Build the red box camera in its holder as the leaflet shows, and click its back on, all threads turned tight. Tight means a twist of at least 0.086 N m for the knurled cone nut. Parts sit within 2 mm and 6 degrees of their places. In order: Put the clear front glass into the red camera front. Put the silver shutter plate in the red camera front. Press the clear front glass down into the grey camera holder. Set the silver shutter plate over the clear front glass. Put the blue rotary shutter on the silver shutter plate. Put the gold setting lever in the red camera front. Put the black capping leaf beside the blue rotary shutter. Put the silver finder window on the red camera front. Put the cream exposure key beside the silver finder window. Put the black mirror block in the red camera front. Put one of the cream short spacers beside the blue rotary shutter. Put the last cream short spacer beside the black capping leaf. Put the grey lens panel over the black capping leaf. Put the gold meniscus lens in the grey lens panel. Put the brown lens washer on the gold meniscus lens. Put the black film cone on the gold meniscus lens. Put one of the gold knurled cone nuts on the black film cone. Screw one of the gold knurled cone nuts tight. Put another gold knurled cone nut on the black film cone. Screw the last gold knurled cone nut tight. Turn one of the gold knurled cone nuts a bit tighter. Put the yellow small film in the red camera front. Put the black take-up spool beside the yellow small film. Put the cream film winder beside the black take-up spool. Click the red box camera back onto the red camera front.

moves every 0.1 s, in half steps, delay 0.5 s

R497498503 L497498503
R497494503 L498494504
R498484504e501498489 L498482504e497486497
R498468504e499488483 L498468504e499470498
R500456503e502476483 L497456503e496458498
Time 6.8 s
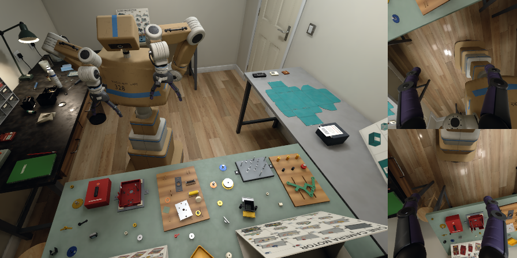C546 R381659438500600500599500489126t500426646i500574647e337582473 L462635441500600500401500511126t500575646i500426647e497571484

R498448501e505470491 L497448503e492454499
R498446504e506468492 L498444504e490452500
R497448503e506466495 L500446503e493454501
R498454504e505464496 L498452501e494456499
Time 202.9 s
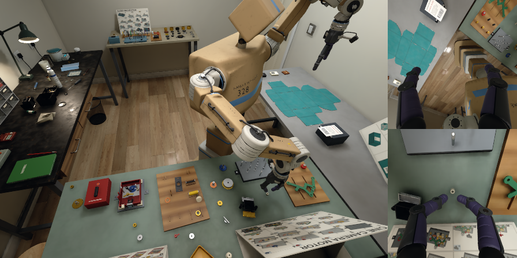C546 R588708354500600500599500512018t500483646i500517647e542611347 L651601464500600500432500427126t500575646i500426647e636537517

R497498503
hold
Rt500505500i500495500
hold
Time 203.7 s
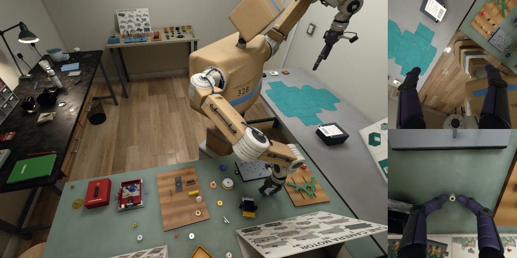C546 R588716354500600500599500514018t500483646i500517647e543616349 L651601464500600500432500427126t500575646i500426647e636537517

Rt500507496i500488494
Rt500508496i500487494
Rt500508497
hold
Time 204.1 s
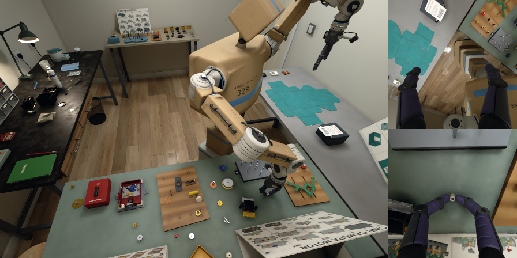C546 R588716354500600500599500514009t500488646i500513647e543616349 L651601464500600500432500427126t500575646i500426647e636537517

hold
hold
hold
R500496500
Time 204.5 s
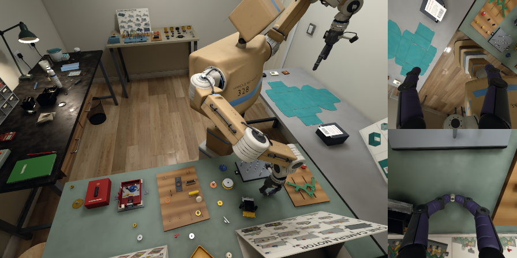C546 R588716354500600500599500514006t500489645i500512646e543616349 L651601464500600500432500427126t500575646i500426647e636537517

hold
hold
R498498501
hold
hold
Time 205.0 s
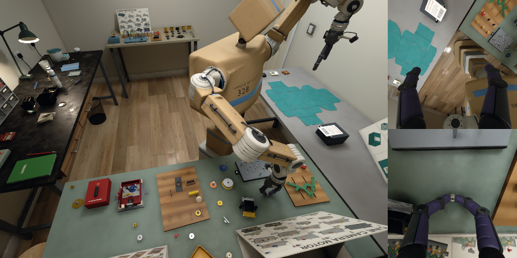C546 R588716354500600500599500514006t500489646i500512646e543616349 L651601464500600500432500427126t500575646i500426647e636537517

R497492503
R497484503
R498472501
R498466501
R497464500
R498466501
R498478501
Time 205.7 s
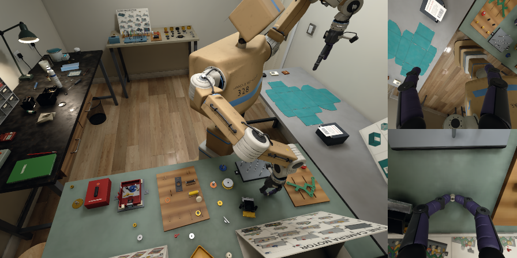C546 R588715354500600500599500514006t500489646i500512646e543615349 L651601464500600500432500427126t500575646i500426647e636537517

hold
hold
hold
R489480499
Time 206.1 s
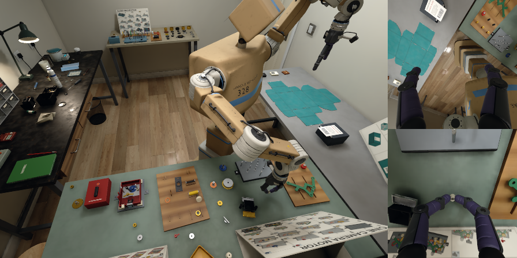C546 R588709354500600500599500514006t500489646i500512646e542612347 L651601464500600500432500427126t500575646i500426647e636537517

R476460496
R454442488
R432438483
R409454474e415464463
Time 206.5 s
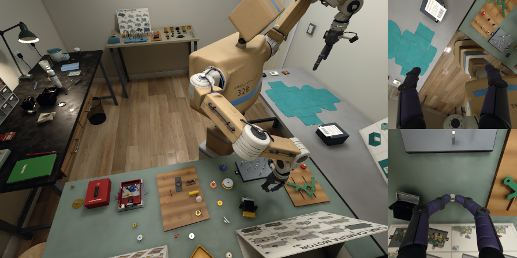C546 R588707353500600500599500514006t500489646i500512646e542610347 L651601464500600500432500427126t500575646i500426647e636537517

R392474470
R386488469
R389492469
R389492469
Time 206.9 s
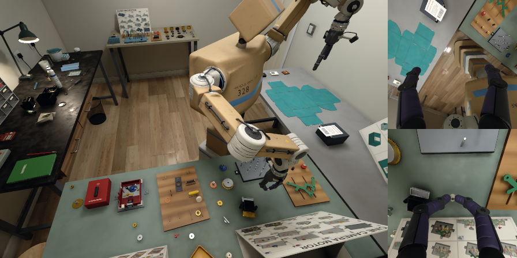C546 R582698352501600500599500514006t500489646i500512646e537606343 L651601464500600500432500427126t500575646i500426647e636537517

R386490469
R388490471
R388492471
R391492471
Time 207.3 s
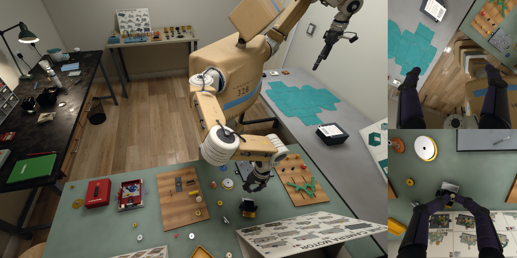C546 R560694346501600500599499514006t500489646i500512646e515601336 L651601464500600500432500427126t500575646i500426647e636537517

R400492473
R425492481
R449494488
R472494494
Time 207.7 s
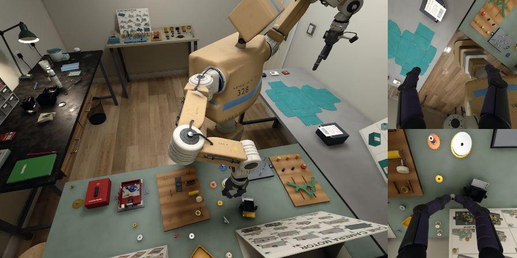C546 R537692339501600500599499514006t500489646i500512646e491601336 L650601464500600500432500427126t500575646i500426647e636537517

hold
hold
hold
hold
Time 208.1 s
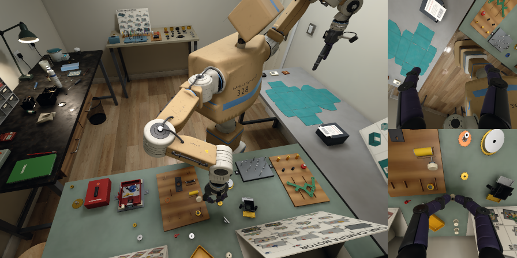C546 R518691334501600500599499514006t500489646i500512646e471601343 L650601464500600500432500427126t500575646i500426647e636537517

hold
R503498503
hold
hold
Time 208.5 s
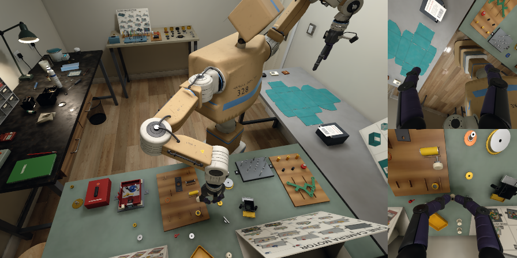C546 R516691333500600500599500514006t500489646i500512646e468601345 L651601464500600500432500427126t500575646i500426647e636537517

R500496503
Rt500509496i500489496
B500500499
B497496491
B491488477
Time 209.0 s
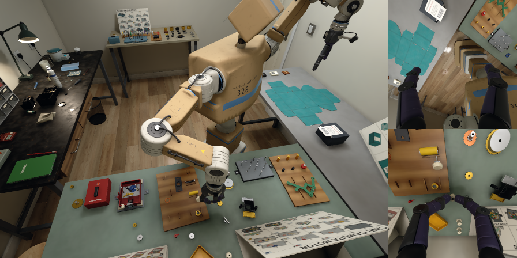C546 R516691333500600500599500514006t500489646i500512646e469601344 L650601464500600500432500427126t500575646i500426647e636537517

B484479461
B479472447
B475467436
B472464431
B471463428
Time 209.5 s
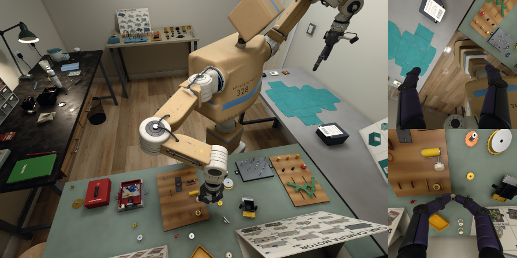C546 R513691333500600500599500512006t500489645i500512646e467601345 L650601462499600500430500428126t500575646i500426647e636537516

B473465432
B476469441
B481476454
B487483467
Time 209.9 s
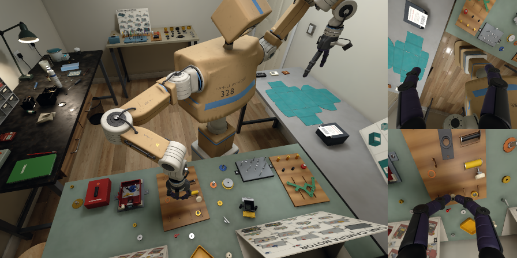C546 R476691339500600500600500496006t500489645i500512646e437601356 L632601443500600500420500441126t500575646i500426647e629536501

B494492485
hold
R504496502
hold
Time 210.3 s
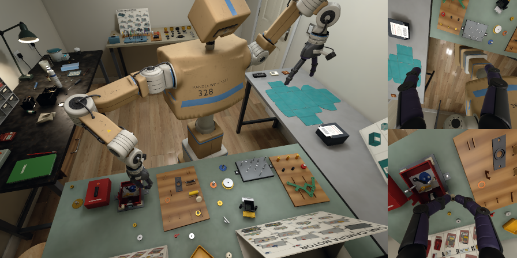C546 R437691352501600500597500477006t500489645i500512646e400601377 L609601426500600500410500456126t500575646i500426647e617537483

hold
R484500503500516500500 L495496504 B500500500
R473504502500536500500
R457508502500556500500
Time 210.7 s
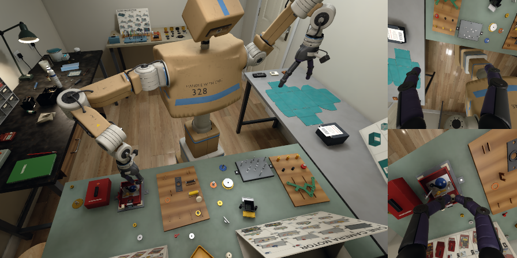C546 R429691356500600500596500473006t500489645i500512646e390601385 L605601423500600500408500460126t500575646i500426647e612537477

R447510502500570500500
R442510501498576501500
R440510503498578501500
R450508502498564501500
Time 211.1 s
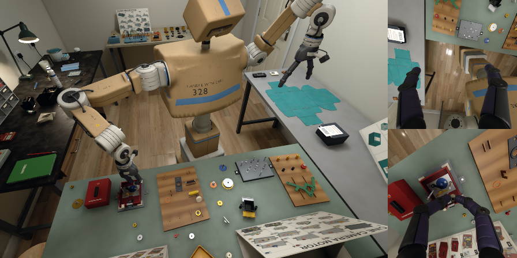C546 R427691356500600500594500466006t500489645i500512646e390601386 L604601423500600500408500460126t500575646i500426647e612537477

R466504502500544500500
R486500501500522500500
R496498501
R500496503498500501500
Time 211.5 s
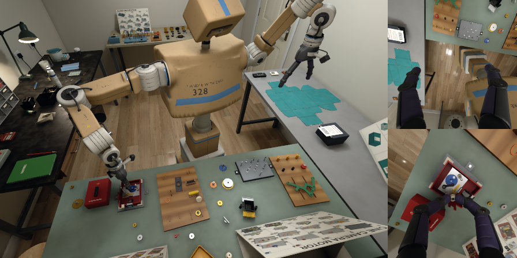C546 R416694356500600500566500425006t500489645i500512646e386602392 L604601423500600500408500460126t500575646i500426647e612537477

hold
hold
R503504500t500507497i500487495
R507510499
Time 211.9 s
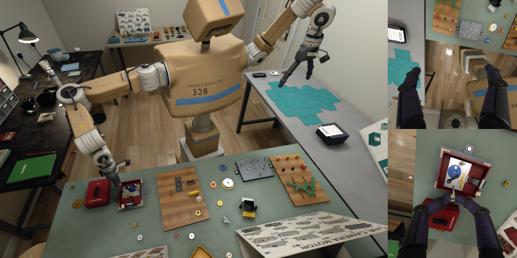C546 R410696356501600500542500409006t500489645i500512646e384602396 L604601423500600500408500460126t500575646i500426647e612537477

R506510501
R503506500
R501502502
hold
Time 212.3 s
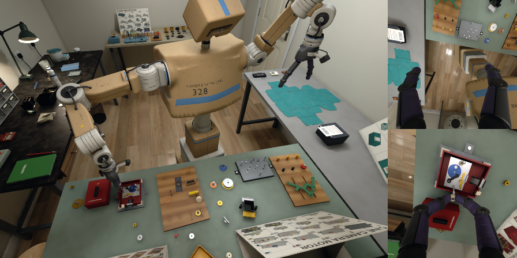C546 R409696356500600500542500409006t500489645i500512646e383602396 L604601423500600500408500460126t500575646i500426647e612537477

hold
R500502503
R500508503
R501510502
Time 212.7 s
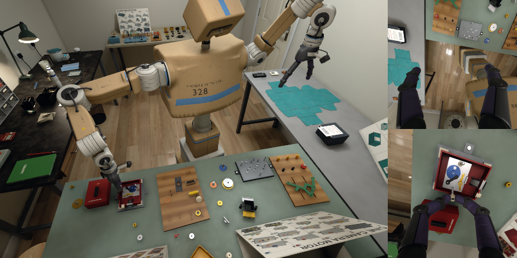C546 R410698355500600500542500409006t500489645i500512646e384603394 L604601423500600500408500460126t500575646i500426647e612537477

R503508503
hold
hold
R500496503
hold
